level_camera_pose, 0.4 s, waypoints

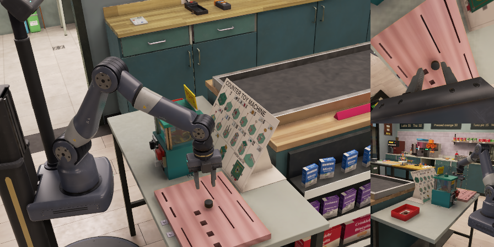R 4 917 1182, 0 100 1, 99 0 17, 44. Base. Camera 1805, -4 50 87, 100 7 0
R501729545500600501599500517044 B500500500

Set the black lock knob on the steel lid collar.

R503740540500600500599500517044
